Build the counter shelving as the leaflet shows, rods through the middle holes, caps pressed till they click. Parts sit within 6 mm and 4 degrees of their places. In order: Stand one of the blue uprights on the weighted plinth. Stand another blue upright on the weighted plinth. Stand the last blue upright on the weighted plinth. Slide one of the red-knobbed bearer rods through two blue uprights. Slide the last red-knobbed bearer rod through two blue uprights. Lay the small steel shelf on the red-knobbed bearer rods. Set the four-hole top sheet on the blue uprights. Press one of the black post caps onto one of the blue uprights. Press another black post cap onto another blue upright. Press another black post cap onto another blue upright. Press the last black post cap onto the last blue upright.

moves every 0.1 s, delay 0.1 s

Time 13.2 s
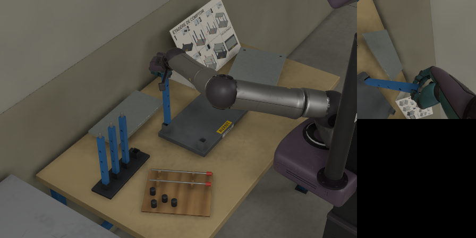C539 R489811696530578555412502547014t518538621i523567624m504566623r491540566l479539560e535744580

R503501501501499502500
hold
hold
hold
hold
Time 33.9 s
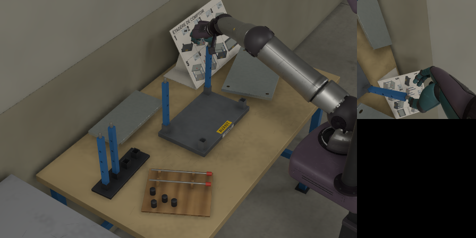C539 R525807745519578560405499531037t515521624i523573625m506573625r491540566l479539560e568729629

R465496433500480500500
R465495433500480500500
R466495433500479500500
R466495434500479500500
R466496434500479500500
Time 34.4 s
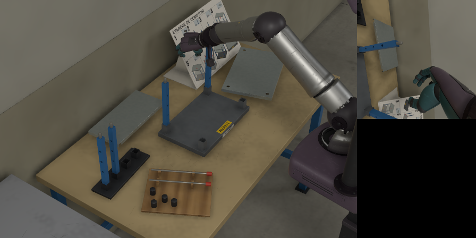C539 R510805718501578563400499503037t515521624i523573625m506573625r491540566l479539560e573715621

R466496434500480500500
R466496434499480500500
R465495434499480500500e502489484
R466496435500480500500
R466495435500480500500
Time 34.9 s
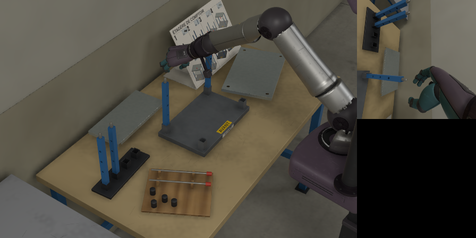C539 R494803692484578561403499475037t515521624i523573625m506573625r491540566l479539560e574709614

R466496435500479500500
R466495436500479500500
R466496435500480500500
R466496437500480500500
R465497437500480500500
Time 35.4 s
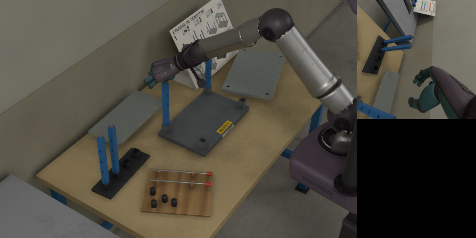C539 R481802668469578555413500451037t515521624i523573625m506573625r491540566l479539560e573707609

R462501442500480500500
R458506447500480500500
R453513455500480500500
R450520461500480500500
R451523468500481500500
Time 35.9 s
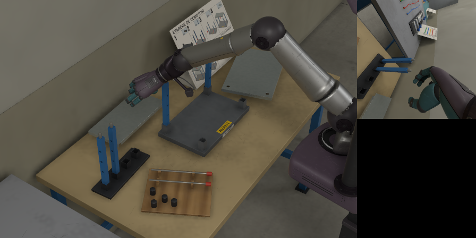C539 R463803645455578544430500429037t515521624i523573625m506573625r491540566l479539560e566712604

R455522474500483500500
R465517481499487501500
R476512486499491501500
R488507493
hold
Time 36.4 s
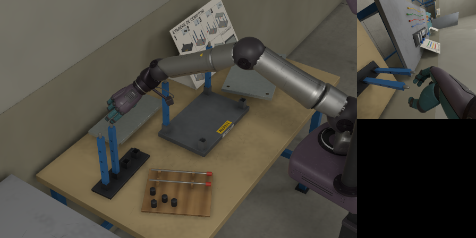C539 R445812634447578533448500415037t515521624i523573625m506573625r491540566l479539560e554730605

R499500499
hold
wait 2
R502499500
R502500500
R502503501
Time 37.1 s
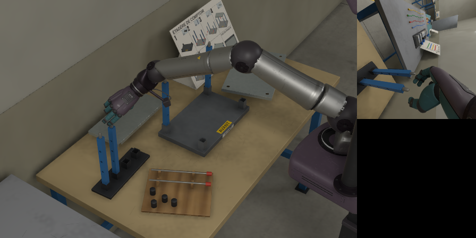C539 R444813633446578532449500414037t515521624i523573625m506573625r491540566l479539560e554731605

R501509502
R500517503500499500500
R499525503
R499528502
R500527502
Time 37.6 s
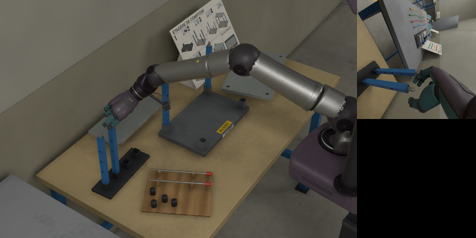C539 R443819634446578532449500414037t515521624i523573625m506573625r491540566l479539560e553735606

R501521501
R502516501
R502509500
hold
hold
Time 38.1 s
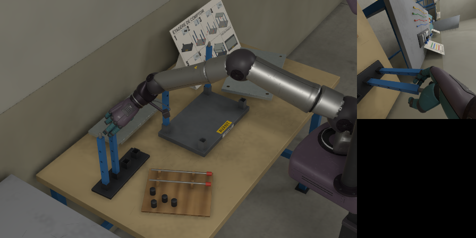C539 R443827634446578532449500414037t515521624i523573625m506573625r491540566l479539560e551741608

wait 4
R502499501
Re501501504
hold
hold
hold
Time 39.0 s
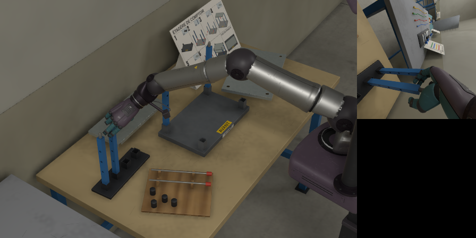C539 R443827634446578532449500414037t515521624i523573625m506573625r491540566l479539560e551741609

hold
Rt501508500i498496501m498495501
Rt500512500i499494500m498493499
Rt502521495i500490498m499491497
Rt503521494i500490498m500491497
Rt503521492i500491497m500491496
